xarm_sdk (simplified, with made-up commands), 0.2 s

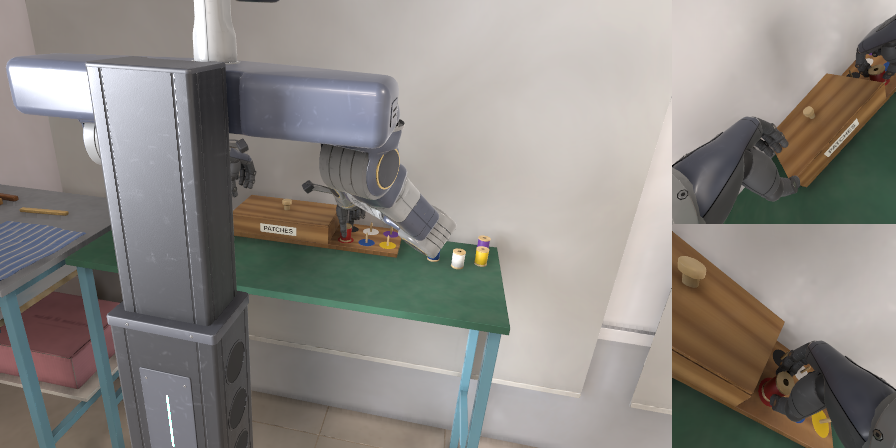R 631 -78 50, 14 0 -99, 99 2 14, 26, tips 15 24 124, 24 66 125, 6 66 126, -11 43 56, -22 42 51. L 561 213 163, 11 0 -99, -97 24 -10, 45, tips 15 -16 125, 20 -77 125, 4 -76 125, -12 -77 121, -27 -79 109. Base. Camera -645 -347 631, 89 21 -40, 24 -97 4
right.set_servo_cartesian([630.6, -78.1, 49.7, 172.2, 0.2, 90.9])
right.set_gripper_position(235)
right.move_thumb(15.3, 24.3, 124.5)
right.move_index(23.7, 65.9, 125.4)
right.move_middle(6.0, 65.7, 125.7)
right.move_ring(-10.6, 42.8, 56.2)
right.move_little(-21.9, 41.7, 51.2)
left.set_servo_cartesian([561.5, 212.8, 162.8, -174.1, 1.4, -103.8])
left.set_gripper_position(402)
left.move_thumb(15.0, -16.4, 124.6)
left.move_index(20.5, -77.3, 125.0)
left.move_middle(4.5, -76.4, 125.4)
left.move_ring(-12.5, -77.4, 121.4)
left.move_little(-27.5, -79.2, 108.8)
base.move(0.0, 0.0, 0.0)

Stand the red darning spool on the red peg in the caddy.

right.set_servo_cartesian([630.6, -78.2, 48.6, 172.2, 0.2, 90.9])
right.set_gripper_position(113)
right.move_thumb(15.3, 25.4, 124.4)
right.move_index(23.7, 65.6, 125.4)
right.move_middle(6.0, 65.3, 125.7)
right.move_ring(-10.8, 43.2, 56.0)
right.move_little(-21.5, 41.7, 51.2)
left.set_servo_cartesian([561.8, 212.6, 162.7, -174.1, 1.4, -103.8])
left.set_gripper_position(400)
left.move_thumb(15.2, -16.0, 124.8)
left.move_index(20.5, -77.7, 125.3)
left.move_middle(4.5, -76.3, 125.4)
left.move_little(-27.6, -78.7, 108.9)
base.move(0.0, 0.1, 0.0)
